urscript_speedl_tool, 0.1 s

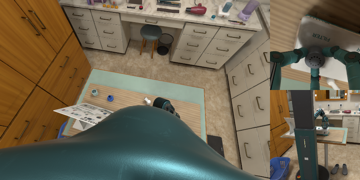R 191 768 166, 0 100 0, -92 0 40, 33, tips 0 -25 152, 21 12 152, -21 12 151. Base. Head 9 63. Camera 894, 0 89 46, 100 0 0

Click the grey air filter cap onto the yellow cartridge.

speedl(in_tool([0.000, 0.001, 0.033, 0.00, 0.00, 0.00]), a=5)
rq_move(225)
set_thumb([0.000, 0.000, 0.000])
set_index([0.000, 0.000, 0.000])
set_middle([0.000, 0.000, 0.000])
set_base([0.000, 0.000, 0.00])
set_head([0.00, 0.00])
